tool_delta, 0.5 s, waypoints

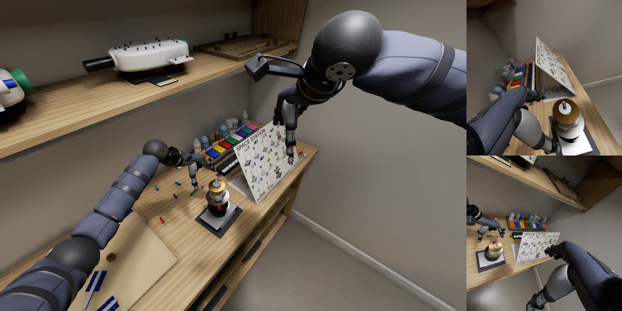R 114 248 361, 0 100 0, -3 0 100, 96, tips 15 -12 123, 21 106 124, 4 106 125, -13 107 122, -28 104 102. L -109 544 503, 31 94 -15, -48 2 -88, 94, tips 15 7 124, 23 -100 126, 6 -104 125, -10 -40 66, -21 -39 59. Base. Head -2 41. Camera 775, 0 65 76, 100 0 0

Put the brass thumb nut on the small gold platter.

R500500500 L439573511496491512453t500473501i500521499m500524500r500500500l500500500 B500500500
